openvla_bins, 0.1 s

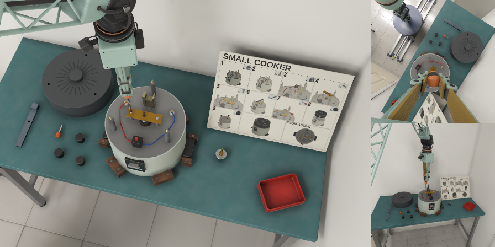R -163 -109 1188, -2 45 89, -16 -88 44, 32. Base. Camera 2141, 0 -44 -90

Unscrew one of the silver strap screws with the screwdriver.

128 127 128 128 116 103 0 128 128 128
